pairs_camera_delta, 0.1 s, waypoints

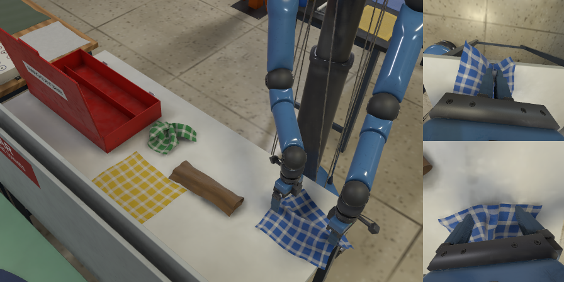R 258 208 1574, -2 69 72, 74 -47 48, 92. L 390 310 1414, -7 72 69, -71 45 -54, 10. Base. Camera 1305, 3 -69 -72

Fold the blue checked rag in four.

R: position x=-1 y=-3 z=-4 rotation rx=+0.1 ry=-0.4 rz=+0.4 | L: position x=+0 y=+0 z=+0 grip=-4 | base forward=+0 left=+0 turn_left=+0.0
